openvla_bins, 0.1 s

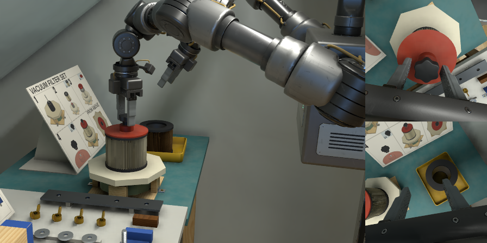R -52 -130 1443, -53 72 45, 40 -26 88, 60. L -158 -9 1247, -4 96 29, 53 27 -81, 54. Base. Camera 575, 4 -96 -29

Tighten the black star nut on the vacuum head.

128 128 128 128 128 128 140 128 128 128 130 86 115 126 128 128 128
